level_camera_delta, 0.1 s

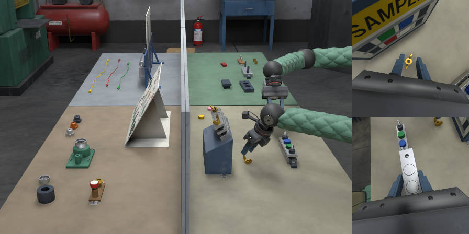R 441 736 1857, 1 76 -66, -100 0 -1, 40. L 279 793 1601, -33 87 37, 74 0 68, 32. Camera 1730, 0 38 93, 100 1 0

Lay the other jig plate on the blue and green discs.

R506493447500501500484 L500502500500500500500
